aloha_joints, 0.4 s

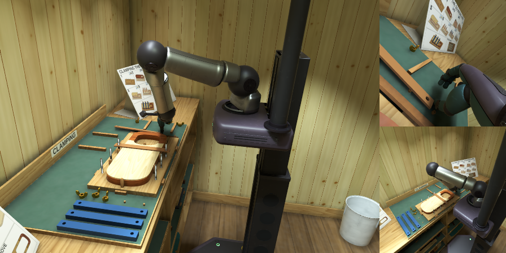R joints -24 74 -40 118 63 -21 27, 423 -247 39, 8 -33 -94, 23 -91 34, 32, tips 15 24 125, 23 71 126, 6 70 125, -10 40 66, -21 39 60. Torso joints 839. Base. Camera 125 1067 647, 11 -91 -41, -99 -14 5
[-0.425, 1.300, -0.694, 2.058, 1.091, -0.375, 0.472, 0.33, 0.015, 0.024, 0.125, 0.023, 0.071, 0.126, 0.006, 0.070, 0.125, -0.010, 0.040, 0.066, -0.021, 0.039, 0.060, 0.839, 0.000, 0.000, 0.000]

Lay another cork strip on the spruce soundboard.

[-0.527, 1.420, -0.853, 1.887, 1.569, -0.153, 0.072, 0.34, 0.015, 0.023, 0.125, 0.023, 0.071, 0.126, 0.006, 0.071, 0.125, -0.010, 0.040, 0.066, -0.021, 0.039, 0.060, 0.839, 0.000, 0.000, 0.000]
